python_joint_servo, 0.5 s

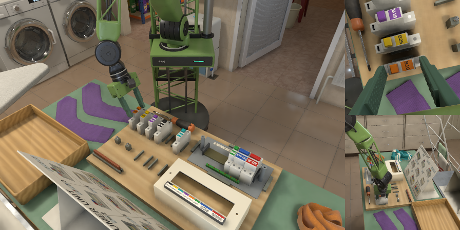R joints 19 32 127 59 27 51, 694 -122 90, 23 33 -92, 82 -58 0, 58. Torso joints 581. Base. Camera 1437 63 720, -75 -5 -66, -4 100 -3
arm.servo_j([0.334, 0.555, 2.216, 1.033, 0.464, 0.891])
arm.gripper.move(0.058)
torso.move(0.581)
base.move(0.000, 0.000, 0.000)

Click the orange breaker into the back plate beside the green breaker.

arm.servo_j([0.331, 0.567, 2.218, 1.040, 0.454, 0.883])
arm.gripper.move(0.018)
